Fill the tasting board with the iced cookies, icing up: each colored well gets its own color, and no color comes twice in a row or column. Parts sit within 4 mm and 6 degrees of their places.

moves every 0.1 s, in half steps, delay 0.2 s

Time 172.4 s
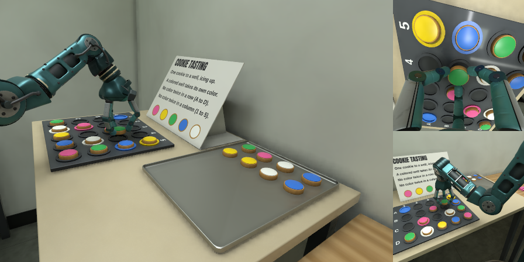C519 R442561425500600500405500470040t500472652i524514652m475514652e401528363

R500504500
hold
R500500500
hold
hold
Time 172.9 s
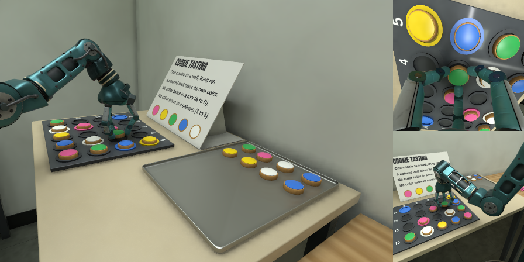C519 R441562425500600500405500470040t500472652i524514652m475514652e401528363

R500506500
R502512499t500506498i493496497m507495497
Rt500502499i497499499m503498499
R500504500t500499500i501500500m499500500
R500502500t500499500i501501500m499501500
Rt500498500i502501500m498501500
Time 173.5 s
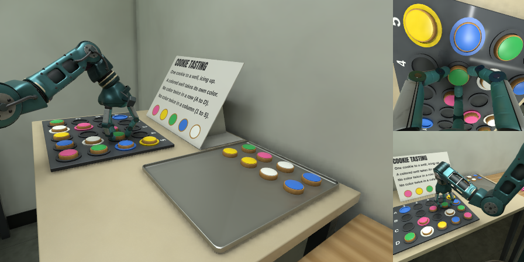C519 R442564425500600500405500470041t500471652i525514652m475515652e401528362

Rt500498500i502501500m498501500
Rt500498500i503502500m498501500
Rt500499500i503502501
R500500500t500498500i505503501m498501500
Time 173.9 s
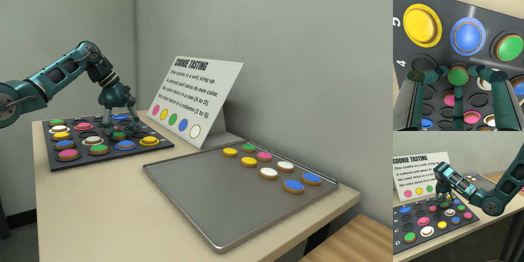C519 R442564425500600500405500470044t500469652i525515652m473516652e401528362

R500496500
R500492500i505503501
R500484500i502501500
R498476501500498500500t500499500
R497470510500494500500i499500500m499500500
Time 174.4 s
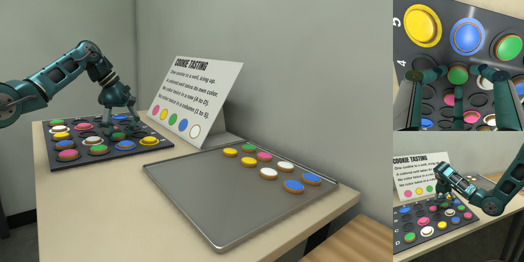C519 R442563425500600500405500470052t500466652i531518652m471517652e401528362

R495466519500488500500
R492470529500484500500
R489480536500480500500
R490490533500482500500
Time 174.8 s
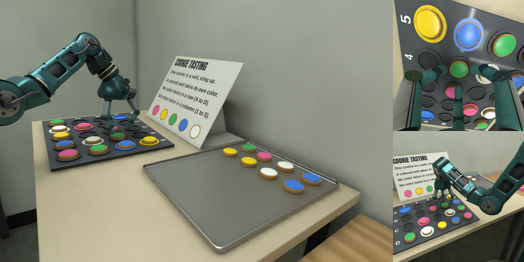C519 R441557427500600500406500465053t500466652i530518652m470517652e402527366

R492498526500486500500
R495504516500490500500
R497508510
R500508503
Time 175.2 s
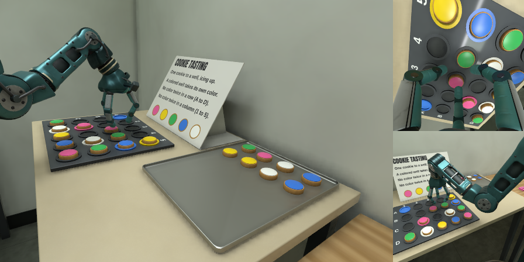C519 R439555433500600500411500454053t500466652i530517652m470517652e402525369

hold
hold
hold
hold
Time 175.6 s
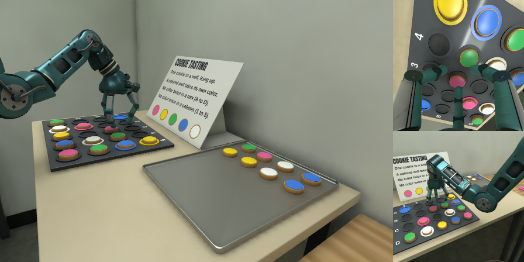C519 R439556434500600500412500453053t500466652i530517652m470517652e402525369

B501500496
B504500488
B508500477
B511500468
B513500459
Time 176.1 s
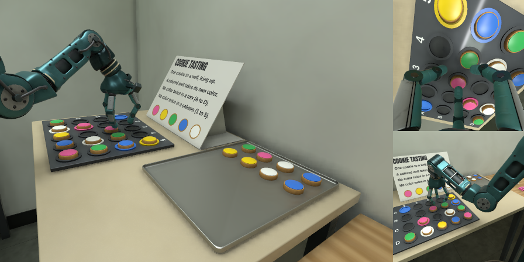C519 R442556434500600500410500456053t500466652i530517652m470517652e403525370

B516499451
R502500499 B519499442
B521499436
B523499431
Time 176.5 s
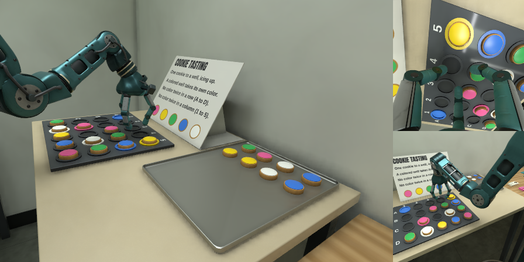C519 R458556432500600500405500468053t500466652i530517652m470517652e411525374

B525498425
R502500499 B527498420
B527498416
B528498415
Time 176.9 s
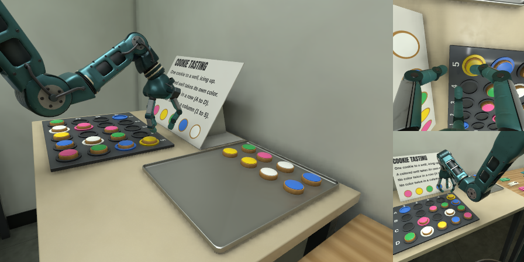C519 R481556425500600500401500489053t500466652i530517652m470517652e423525379

B529497413
B529497413
B528498415
B528498418
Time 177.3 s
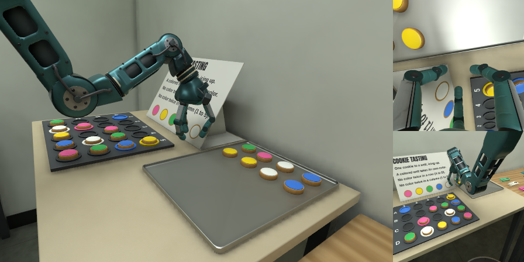C519 R503556413500600500401500510053t500466652i530517652m470517652e434525380

B527498419
B526498422
B524498427
B522498434
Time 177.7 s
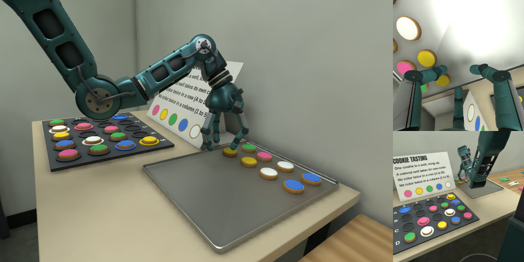C519 R523556396500600500406500533053t500466652i530517652m470517652e449525380

B520498440
B517499449
R498500501 B514499457
B511499465
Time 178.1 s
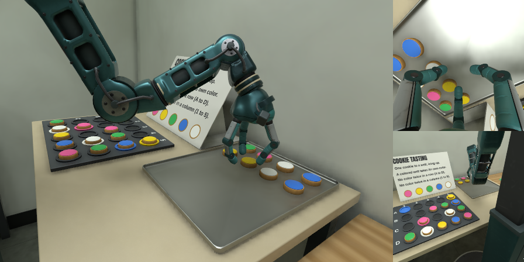C519 R537556377500600500414500552053t500466652i530517652m470517652e463525375

R498498501 B509499473
B506499483
R500498503 B503499492
hold
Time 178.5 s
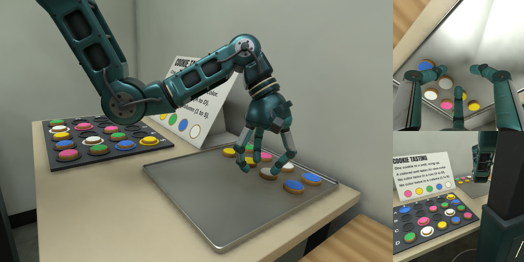C519 R541556369500600500419500558053t500466652i530517652m470517652e466525374

hold
hold
hold
hold
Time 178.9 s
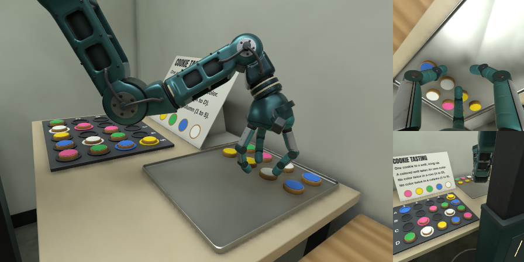C519 R542556369500600500419500559053t500466652i530517652m470517652e467525374

R514502499500494500500 B500500500
R529504498500488500500
R548508496500480500500
R558510496500476500500
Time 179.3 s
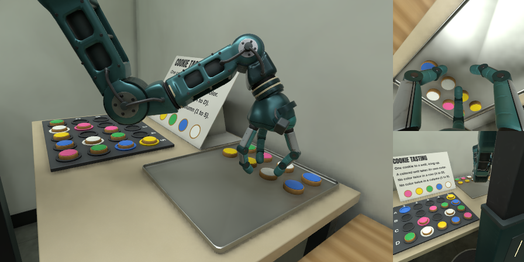C519 R544557369500600500417500555053t500466652i530517652m470517652e469525373

R560510497500476500500
R556510498499478498500
R546508498500480497500
R536508498500484497500
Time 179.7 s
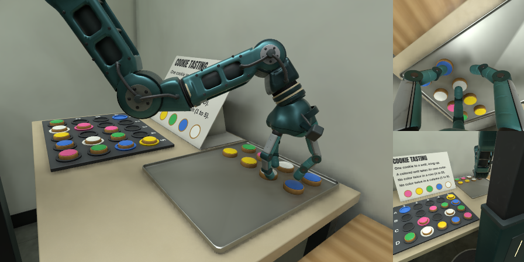C519 R555559368499600500409499543053t500466652i530517652m470517652e475521373

R523506497502490499500
R513506497500494500500
R507502500
hold
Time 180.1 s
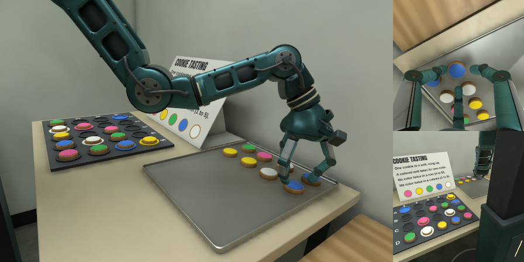C519 R562560368499600500406499533053t500466652i530517652m470517652e481518372

hold
hold
hold
R498516501
R500530503
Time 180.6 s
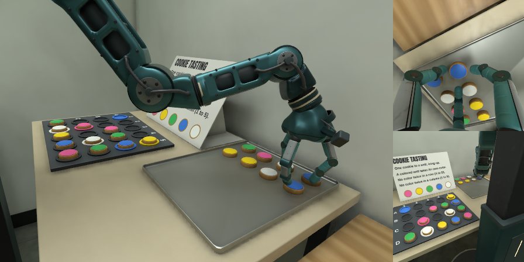C519 R562560368500600500405500533053t500466652i530517652m470517652e481517372

R500532503
R500522500t500502500i498499500m502499500
R500514500t500504500i496498500m504498500
Rt500504500i496498500
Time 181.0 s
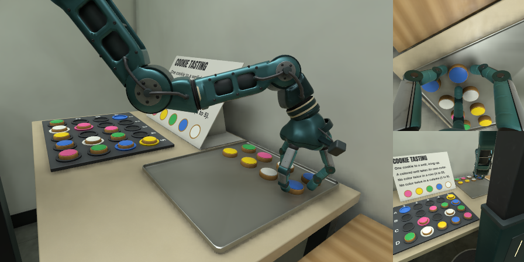C519 R562566368500600500405500533052t500466652i530517652m470517652e480518372

Rt500504500i496498500m504498500
Ri497498499m503498499
Rt500506498i492496497m507496497
Rt500508497i489493496m511494496
